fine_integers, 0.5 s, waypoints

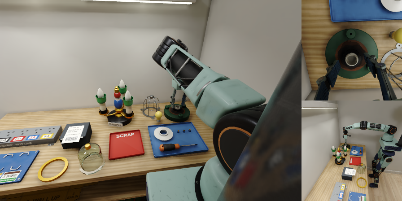R 674 -114 85, 0 0 -100, -25 97 0, 70. Base. Camera -87 187 580, 85 -13 -51, -14 -99 2
67424,-11397,8490,-3886,31168,40,6964,0,0,0

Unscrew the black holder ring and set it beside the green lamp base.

67405,-11398,6389,-3899,31163,38,6961,-2,5,2
